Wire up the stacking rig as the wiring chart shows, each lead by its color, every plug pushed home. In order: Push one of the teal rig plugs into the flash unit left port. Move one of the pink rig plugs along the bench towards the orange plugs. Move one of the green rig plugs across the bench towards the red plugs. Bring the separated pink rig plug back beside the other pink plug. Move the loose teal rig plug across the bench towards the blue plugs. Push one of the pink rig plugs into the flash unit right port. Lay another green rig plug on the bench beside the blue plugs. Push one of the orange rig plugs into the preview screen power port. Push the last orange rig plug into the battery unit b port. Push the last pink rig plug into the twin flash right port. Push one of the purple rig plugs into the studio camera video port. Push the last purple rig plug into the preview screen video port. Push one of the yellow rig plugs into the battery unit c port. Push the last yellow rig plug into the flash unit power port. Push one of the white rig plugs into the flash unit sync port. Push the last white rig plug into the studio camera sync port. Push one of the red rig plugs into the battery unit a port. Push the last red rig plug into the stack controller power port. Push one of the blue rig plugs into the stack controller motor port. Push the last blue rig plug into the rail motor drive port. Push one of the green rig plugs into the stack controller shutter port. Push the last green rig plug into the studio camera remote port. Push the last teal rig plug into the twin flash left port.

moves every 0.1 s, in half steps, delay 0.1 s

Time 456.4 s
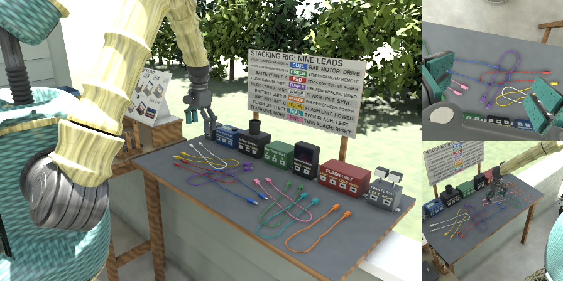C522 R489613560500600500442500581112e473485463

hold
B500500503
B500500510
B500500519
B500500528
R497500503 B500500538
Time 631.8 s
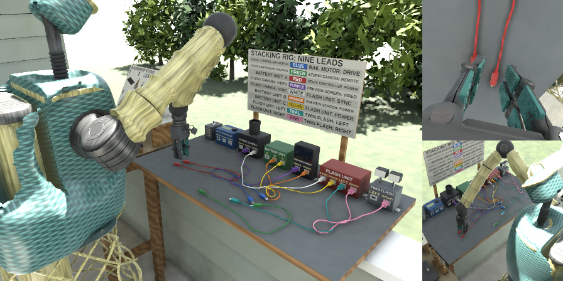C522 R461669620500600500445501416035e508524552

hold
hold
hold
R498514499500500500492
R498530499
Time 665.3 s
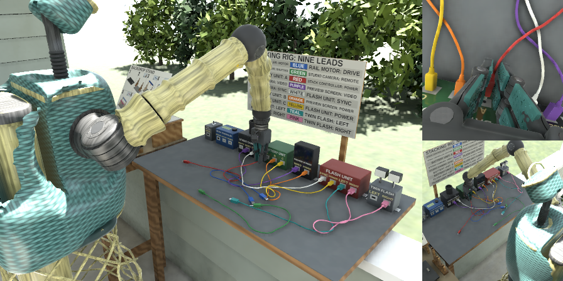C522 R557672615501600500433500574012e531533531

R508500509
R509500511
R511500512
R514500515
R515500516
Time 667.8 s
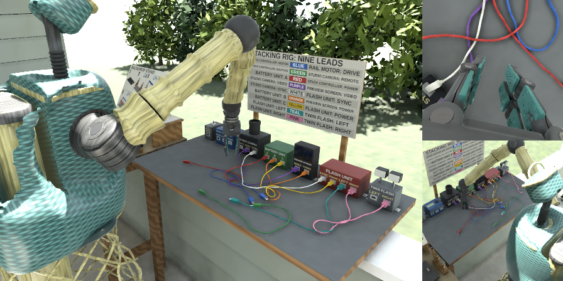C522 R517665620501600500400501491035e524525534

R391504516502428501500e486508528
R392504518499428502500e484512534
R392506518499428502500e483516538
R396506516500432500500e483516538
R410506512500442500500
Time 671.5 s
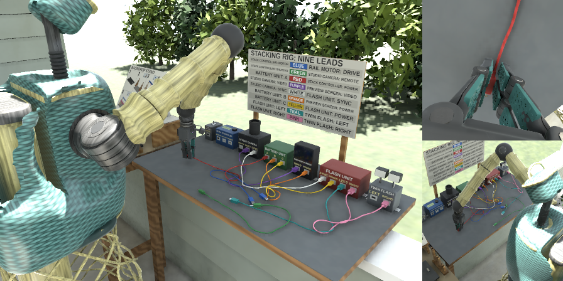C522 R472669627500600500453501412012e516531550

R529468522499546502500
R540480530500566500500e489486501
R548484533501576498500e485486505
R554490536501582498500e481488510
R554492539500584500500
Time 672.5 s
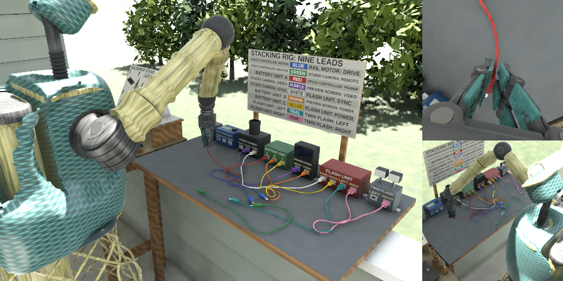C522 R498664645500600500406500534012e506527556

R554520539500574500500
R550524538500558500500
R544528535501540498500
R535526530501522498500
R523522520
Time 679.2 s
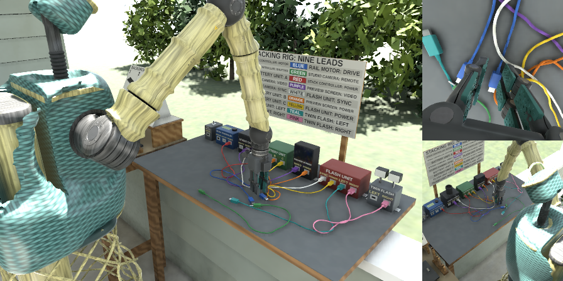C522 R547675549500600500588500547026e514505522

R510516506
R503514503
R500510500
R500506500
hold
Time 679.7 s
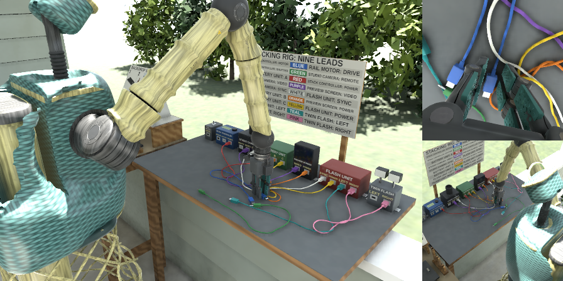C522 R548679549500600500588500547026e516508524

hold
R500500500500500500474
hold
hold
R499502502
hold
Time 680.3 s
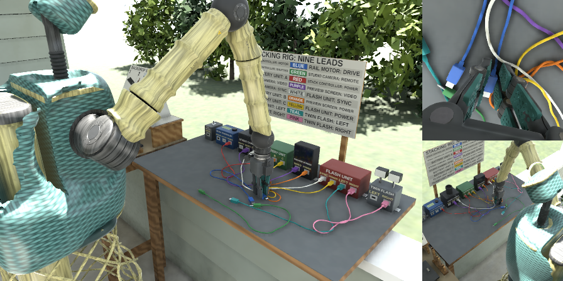C522 R548679549500600500588500547016e516508524

hold
R487490491
R472482481
R446484464500498500500
R427488456500494500500
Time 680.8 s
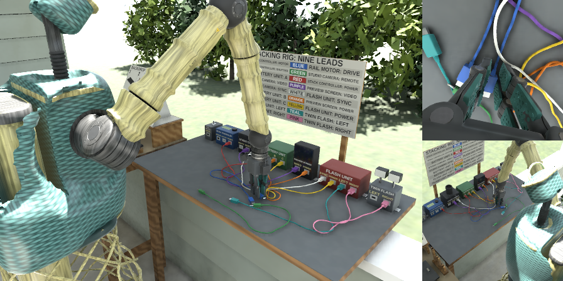C522 R542676545500600500588500548016e513504522

R420484470499488502500
R425470498499478502500
R425452538499466502500e438456510
R424440572500458500500e429452512
R427444593500454500500e429462521
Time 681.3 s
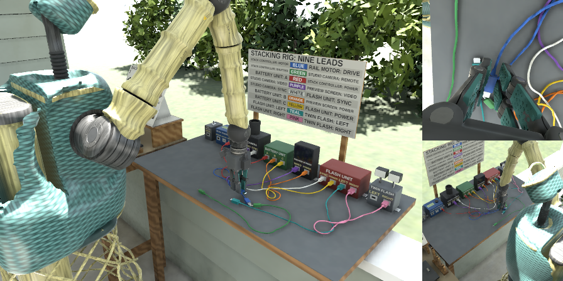C522 R521666549501600500574499568016e498493524

R433454608499450502500e442474524
R438464618500448503500e456488526
R442468622502448501500e469496526
R444474623502450501500e481504528
R445480627502448501500e487514534
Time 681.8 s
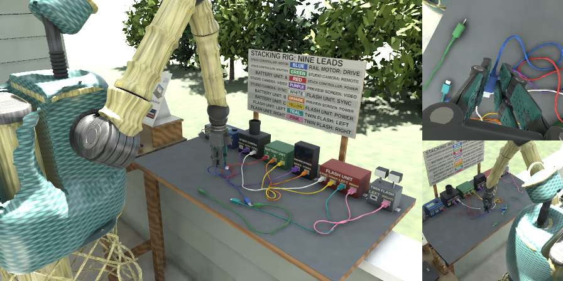C522 R504656580501600499534500594016e485490533

R454488630502450501500e499524538
R461494633502450501500
R467502636502450501500
R472508637502450501500
R480514636502452501500e527564558
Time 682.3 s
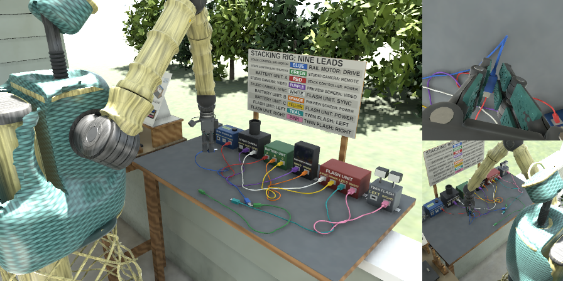C522 R494656615500600499487501599016e486500547

R489520638502454501500e530574560
R494526638503454500500e526584565
R497530638503454500500e522590566
R501534633503458500500e519596567
R505536629503462500500e516602564
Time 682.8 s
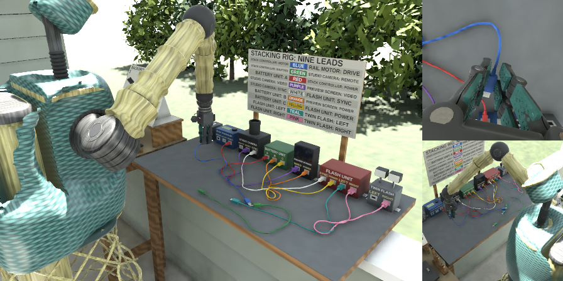C522 R492662652500600499447501585016e493523564

R511536610503468500500e510594556
R518534587503476500500e506582545
R518530558504488498500e505562531
R521526531503496497500
R515514513
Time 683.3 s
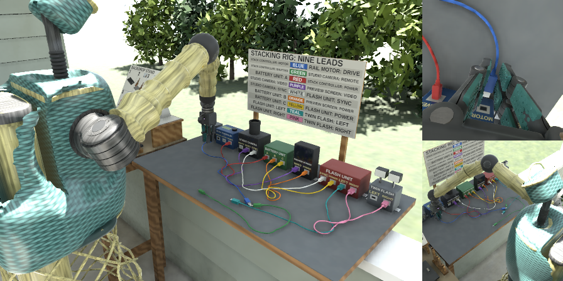C522 R496671673500600500432500574016e495543575

hold
R500500500
hold
R502500501
R506500508
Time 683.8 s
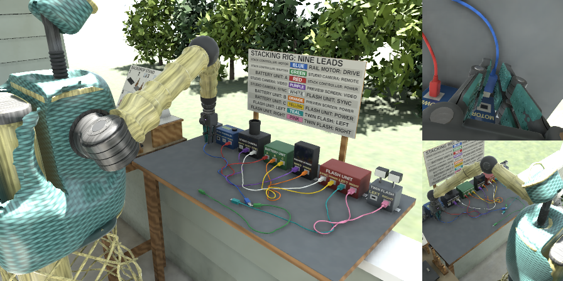C522 R497672674500600500432500574016e495544576

R508500515
R510500519
R513498519
R513498516
R511500512
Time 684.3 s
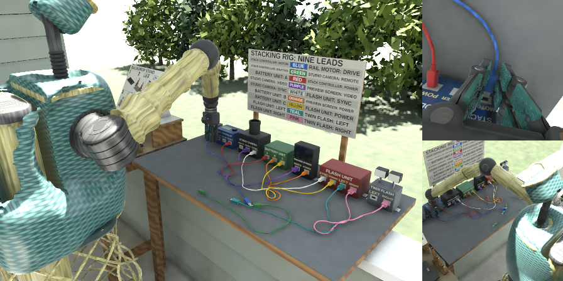C522 R500671678500600500432500574016e495548577

R511500509
R511500509
R512500513
R515500516
R515500516
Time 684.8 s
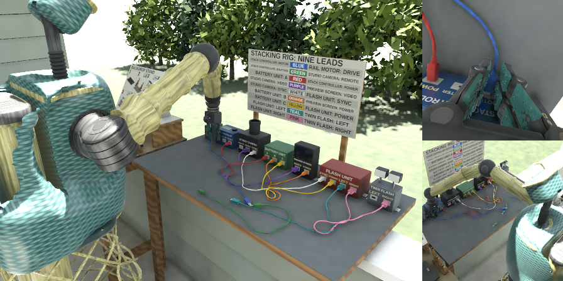C522 R502672680499600499433501574016e495551578

R517500517
R517500517
hold
hold
R503500505
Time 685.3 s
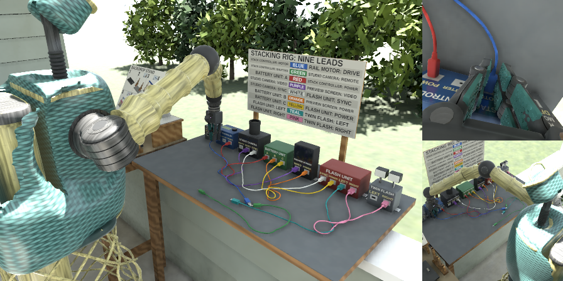C522 R503671681499600498433501574016e495553579

R499500502504500498514
R497500500
hold
hold
R500496497
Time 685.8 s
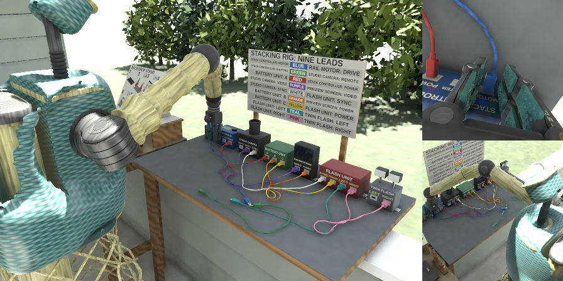C522 R503672681500600500433500574030e495551578

R495482493
R489466485500500500509
R491466471500508500500e504454477
R498474453500516500500e509450471
R512486428500528500500e513440461
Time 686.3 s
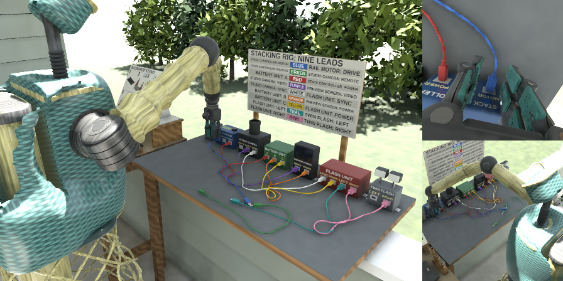C522 R501665674500600500437500578039e496541574

R520494404500540500500e512428452
R523496388500550500500e509424447
R528498379499554502500
R529500375499554502500
R531502376499554502500
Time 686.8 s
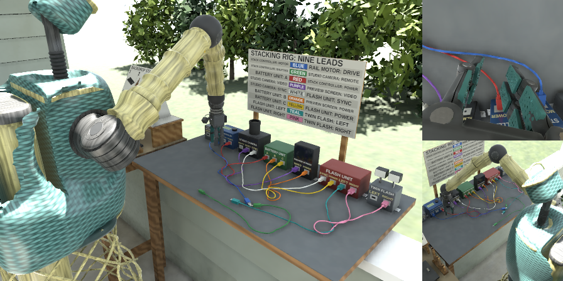C522 R508665644500600501477499597039e497521560

R528502376497554500500
R529502377497554500500e495448456
R531502376497554500500e498452453
R531502376499554502500e495456456
R529502375500556500500e496460459
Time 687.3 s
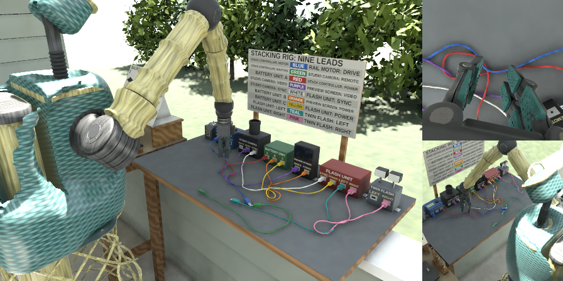C522 R516665610500600501528499596039e496507547

R528502376498556499500e498464459
R528504376497554500500e500470460
R531504376497554500500e503474460
R529502377497554500500
R528502376500554500500
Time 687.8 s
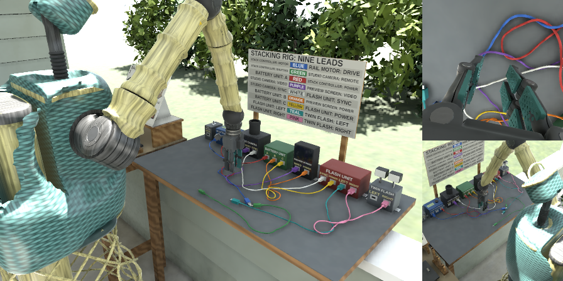C522 R524666576500600500573500569039e497499535

R528504379500552500500
R527504386497548500500
R523506403497542500500
R517506422498534499500
R513508442498522499500
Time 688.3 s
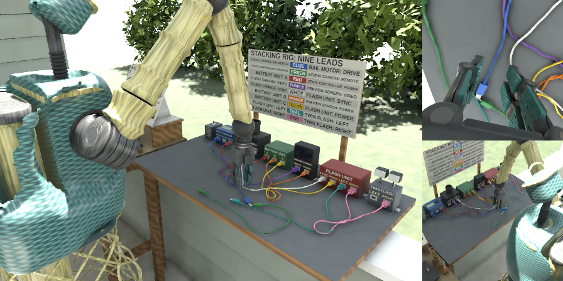C522 R531668548500600501595500532039e502496523

R510510464497510500500
R503508484497504500500
hold
R499498502
R500498500
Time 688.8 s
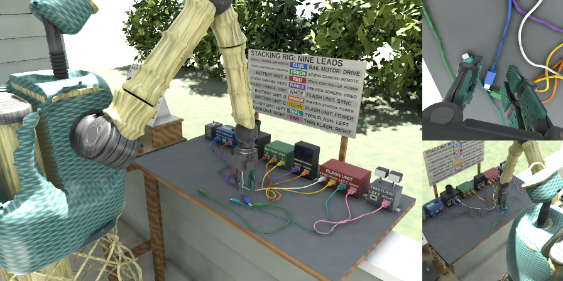C522 R532669543500600500596500527039e504496522

hold
hold
R502514501500502500486
R503530500
R503532497500502500500
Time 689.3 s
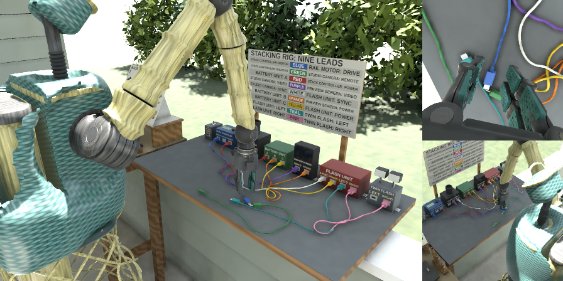C522 R532672543500600500596500527026e506499524

R501526498
R500520500
R499516502
R500516500
R500516500
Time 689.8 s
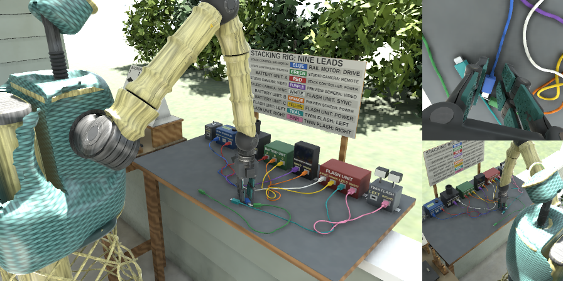C522 R532678543500600500597500526025e510504527

R500510500
R499504502
hold
hold
R500498500500500500475
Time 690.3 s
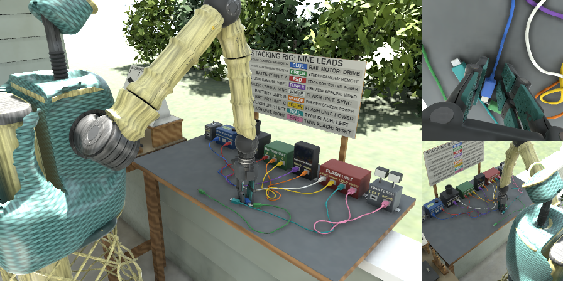C522 R532680543500600500597500526025e510505527

hold
R500500500
hold
hold
hold
R499478502
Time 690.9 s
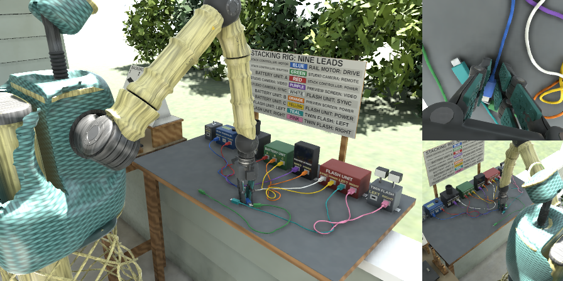C522 R533680543500600500597500526016e510505527

R495454503500498500500e477462475
R477436520500490500500e456450478
R455430543500480500500e434444493
R434434567500470500500e423450513
R420444587500460500500e422460523
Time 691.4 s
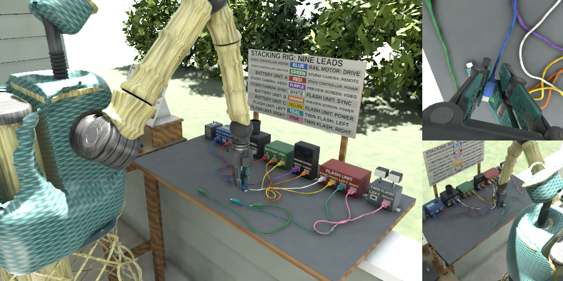C522 R524664551501600500592499539016e496492525

R415458598499456502500
R419470602500454503500
R424480609500452503500
R430486614502450501500
R433490617502450501500e480512535
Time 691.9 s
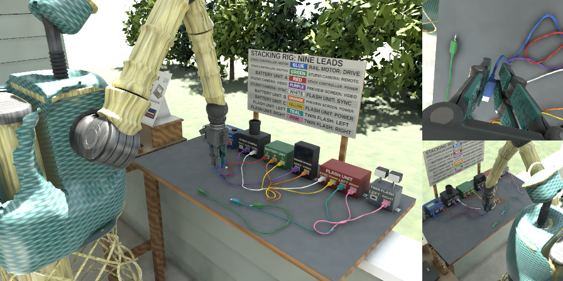C522 R503656580501600499566500575016e478489537

R436492619503450503500
R442498619503450503500
R445502622502450501500
R451504624502450501500
R455506625502448501500e513546549
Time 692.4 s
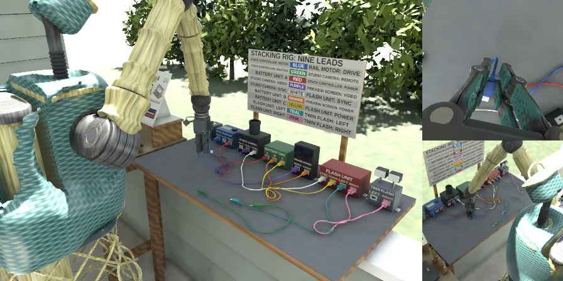C522 R487655613501600499524500597016e475496549

R464510625502448501500e521556552
R468516628502448501500e520564557
R474520631502450501500e523572559
R480522630503450500500e523580559
R487524629503448500500e521588561
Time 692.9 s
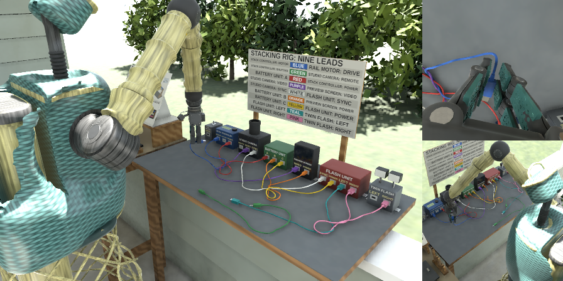C522 R478659647500600499476501597016e480514565

R492528628503448500500e519596561
R496532626503452500500e514602560
R499536621503456500500e507606559
R506536603503464500500e504600551
R513534583503474500500e502590541
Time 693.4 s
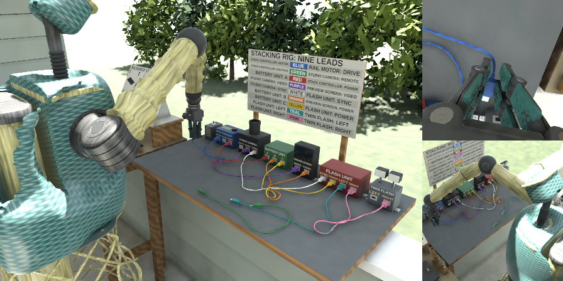C522 R477667680499600499437501578016e483542581

R521530552504486498500e503562524
R520524528
R514514512501500498500
hold
hold
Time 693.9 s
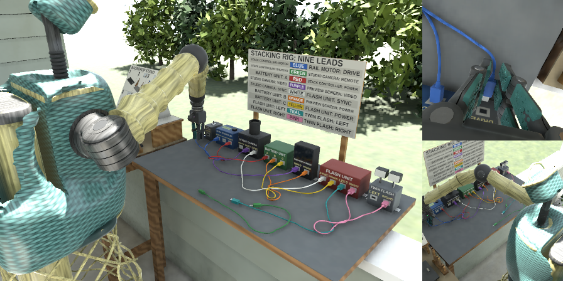C522 R481672688500600500433500574016e484552585

hold
hold
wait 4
R506500508
R513500516
R513500519
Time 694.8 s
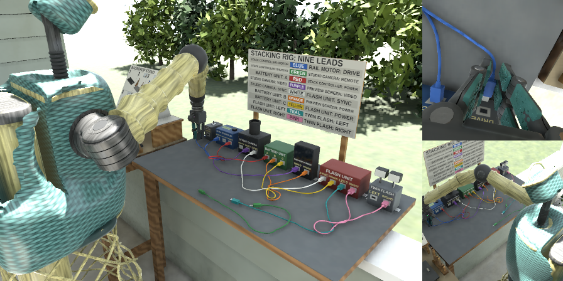C522 R482673689500600500433500574016e484554586

R513498519
R511498515
R511498512
R512500510
R511500509
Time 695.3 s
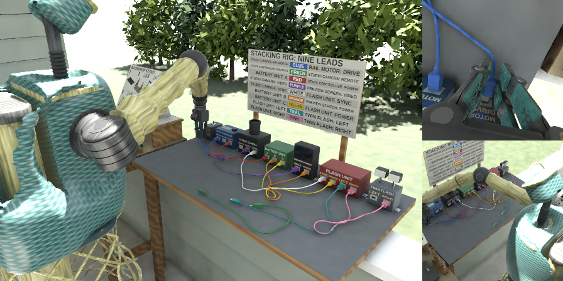C522 R485672693500600500433500574016e483558587

R512500510
R514500512
R515500513
R517502514
R512502510
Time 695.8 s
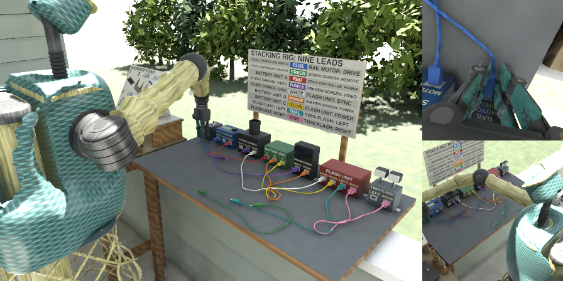C522 R487672695499600499433500574016e483562588

hold
hold
R505500504
R500500500501500498514
R498500499501500498500
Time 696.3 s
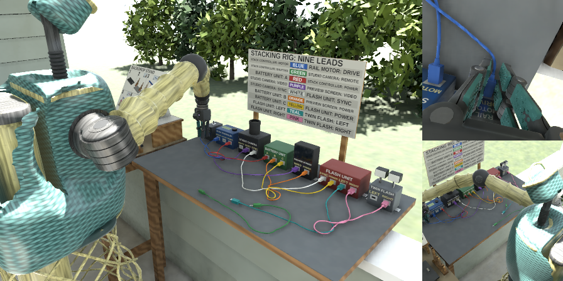C522 R487672695500600499433500574016e483561588

R497500497
hold
R498498499
R494484495
R488466487500498500505
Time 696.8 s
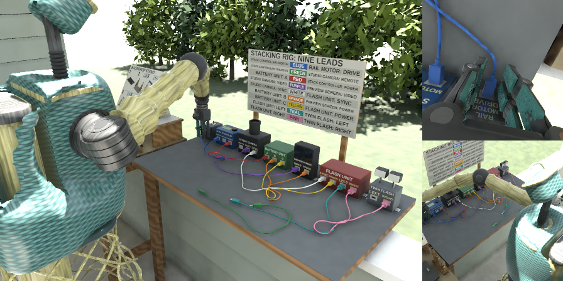C522 R487672695500600500433500574030e483559587

R488456471500494500500e512448476
R492460454500488500500
R499466428500480500500
R502468403499470502500
R503466384499464502500e553412424
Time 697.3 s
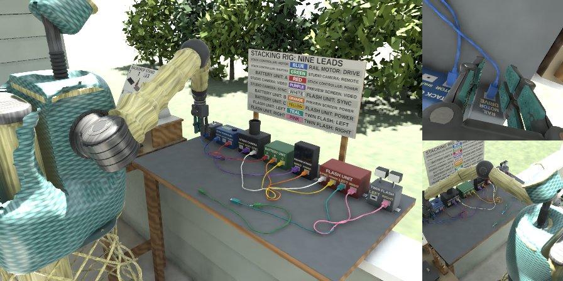C522 R485662682501600500424500565035e489539576

R505466375499460502500e556416417
R506470373499458502500e553424414
R508472372499458502500e550432411
R506478371497458500500e547442411
R508484369497458500500e547452411
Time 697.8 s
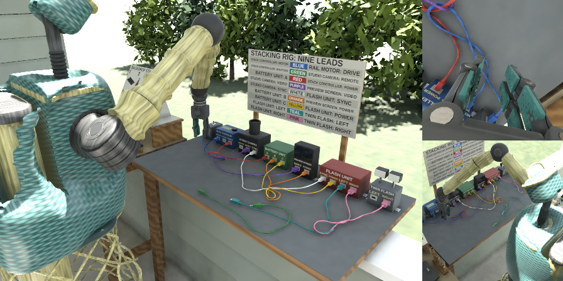C522 R487654648500600501405500532035e503518553

R508494369496458502500e546460413
R508500369496456502500e545466415
R508506369497456500500e541474416
R506512368497458500500e539480418
R506520368497458500500e538486422
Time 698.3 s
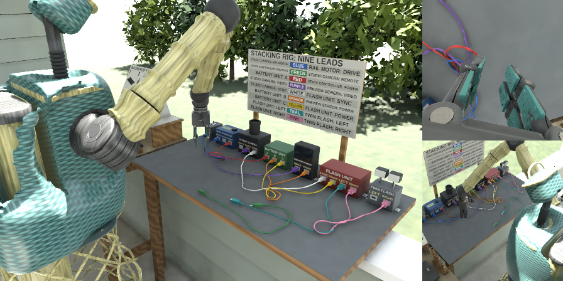C522 R488653612500600501400500492035e513509529

R506526371497458500500e536490428
R506532373497458500500e532494432
R505534375499458502500e527496439
R505536378497460500500e524498444
R506534386498464499500e519500453
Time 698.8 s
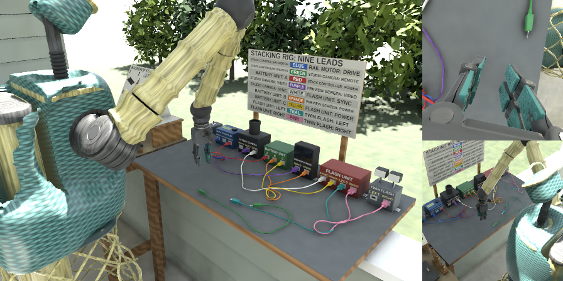C522 R490661578500600501411500454035e521507511

R504530403498470499500e516500461
R501524422498476499500e511500472
R502522443497484500500e507502485
R502516464499492502500e505502494
R502510483e503502500
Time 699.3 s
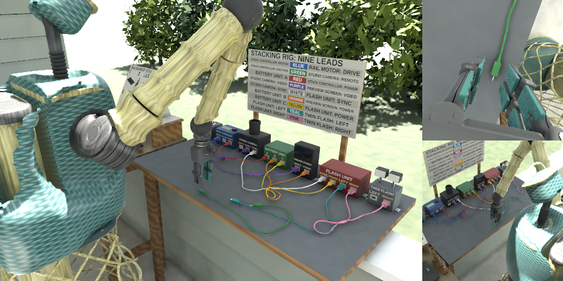C522 R491668556500600500424500435035e524507504

R500502494498500499500e500502503
R499500502
hold
hold
hold
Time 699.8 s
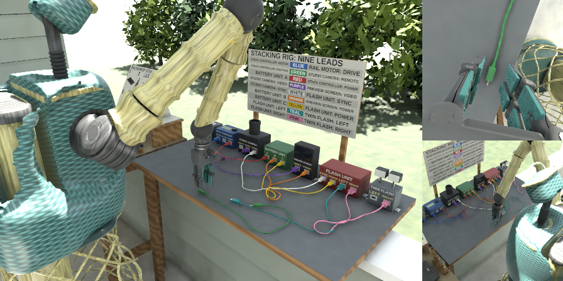C522 R491669555500600500424500435035e524507505

R498514499500500500492
R498530499
R500532500500498500500
R500524500
R500520497
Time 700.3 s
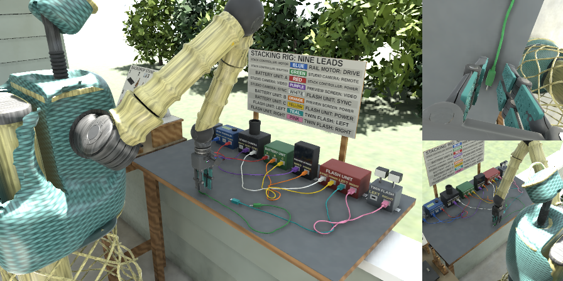C522 R491675554500600500424500434027e526511510

R500516500
R500516500
R500514500
R500510500
hold
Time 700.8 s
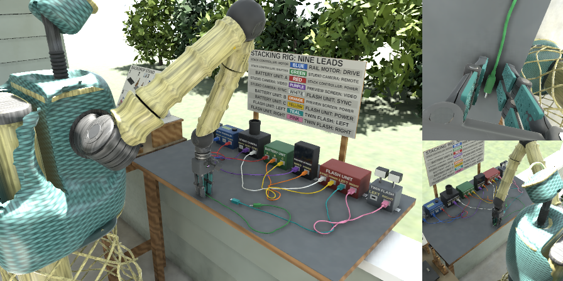C522 R491679554500600500425500434027e527515513

R499502502
hold
R500500500500500500473
hold
hold
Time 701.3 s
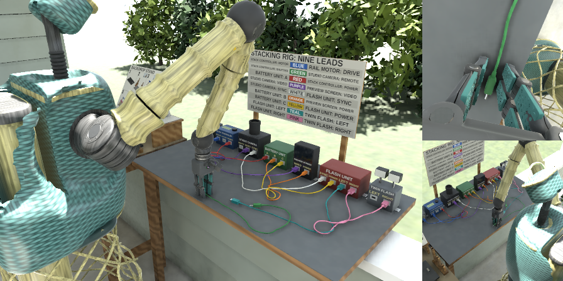C522 R491680554500600500425500434015e527515514

hold
hold
hold
hold
R500478500
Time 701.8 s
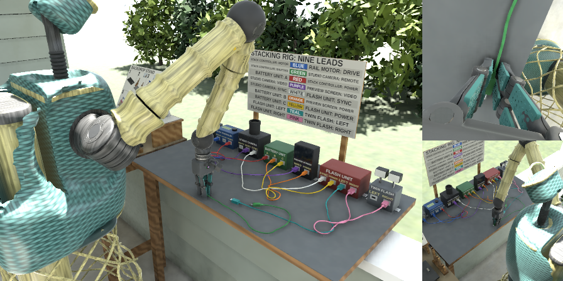C522 R491680554500600500425500434012e527515514

R499454502e483462464
R497426500e479448439
R499410502500502500500e477444419
R500412516500506500500e480454425
R501422533499514502500e485470444
